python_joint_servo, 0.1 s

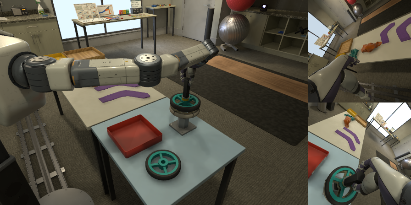R joints 86 60 -80 35 120 -83 -77, 592 -577 307, 0 0 -100, 64 76 0, 35, tips 16 21 125, 24 71 126, 6 71 126, -10 43 56, -22 42 51. L joints -17 70 51 120 78 -92 14, 404 477 397, 0 0 -100, -100 0 0, 96, tips 15 12 123, 21 -106 124, 4 -106 125, -13 -107 122, -28 -104 102. Torso joints 740. Base. Camera -328 -791 765, 77 34 -54, 40 -92 0
right.servo_j([1.505, 1.049, -1.400, 0.606, 2.088, -1.450, -1.345])
right.gripper.move(0.035)
right.move_thumb(0.016, 0.021, 0.125)
right.move_index(0.024, 0.071, 0.126)
right.move_middle(0.006, 0.071, 0.126)
right.move_ring(-0.010, 0.043, 0.056)
right.move_little(-0.022, 0.042, 0.051)
left.servo_j([-0.302, 1.216, 0.895, 2.099, 1.353, -1.602, 0.240])
left.gripper.move(0.096)
left.move_thumb(0.015, 0.012, 0.123)
left.move_index(0.021, -0.106, 0.124)
left.move_middle(0.004, -0.106, 0.125)
left.move_ring(-0.013, -0.107, 0.122)
left.move_little(-0.028, -0.104, 0.102)
torso.move(0.740)
base.move(0.000, 0.000, 0.000)

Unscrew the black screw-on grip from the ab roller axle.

right.servo_j([1.481, 1.183, -1.405, 0.874, 2.030, -1.236, -1.013])
right.gripper.move(0.045)
right.move_thumb(0.015, 0.017, 0.125)
right.move_index(0.024, 0.077, 0.126)
right.move_middle(0.006, 0.076, 0.126)
right.move_ring(-0.010, 0.042, 0.060)
right.move_little(-0.021, 0.039, 0.055)
left.servo_j([-0.302, 1.213, 0.899, 2.102, 1.353, -1.606, 0.239])
